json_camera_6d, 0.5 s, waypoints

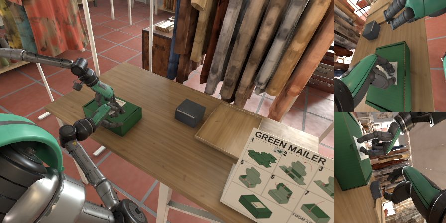R -192 27 805, 72 21 66, 2 -96 29, 34, tips 15 22 124, 24 71 126, 6 71 125, -10 40 66, -21 39 60. L -294 -16 927, -21 73 65, -98 -13 -17, 13, tips 15 -32 124, 24 -59 125, 6 -61 125, -10 -40 66, -21 -39 59. Base. Camera 714, 7 -75 -66
{"right": {"position": [-0.192, 0.027, 0.805], "rotation": [-0.698, 0.191, 0.690, 0.021, -0.958, 0.287], "gripper": 0.034, "thumb": [0.015, 0.022, 0.124], "index": [0.024, 0.071, 0.126], "middle": [0.006, 0.071, 0.125], "ring": [-0.010, 0.040, 0.066], "little": [-0.021, 0.039, 0.060]}, "left": {"position": [-0.294, -0.016, 0.927], "rotation": [0.037, 0.670, -0.741, -0.978, -0.129, -0.166], "gripper": 0.013, "thumb": [0.015, -0.032, 0.124], "index": [0.024, -0.059, 0.125], "middle": [0.006, -0.061, 0.125], "ring": [-0.010, -0.040, 0.066], "little": [-0.021, -0.039, 0.059]}, "base": [0.000, 0.000, 0.000]}

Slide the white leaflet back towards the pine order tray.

{"right": {"position": [-0.087, 0.062, 0.776], "rotation": [-0.594, 0.444, 0.670, 0.016, -0.827, 0.562], "gripper": 0.035, "thumb": [0.015, 0.022, 0.124], "index": [0.024, 0.072, 0.126], "middle": [0.006, 0.071, 0.125], "ring": [-0.010, 0.041, 0.066], "little": [-0.021, 0.039, 0.060]}, "left": {"position": [-0.321, -0.057, 0.907], "rotation": [0.034, 0.665, -0.746, -0.975, -0.141, -0.170], "gripper": 0.042, "thumb": [0.015, -0.019, 0.124], "index": [0.024, -0.076, 0.126], "middle": [0.006, -0.075, 0.126], "ring": [-0.010, -0.041, 0.066], "little": [-0.021, -0.039, 0.060]}, "base": [0.000, 0.000, 0.000]}
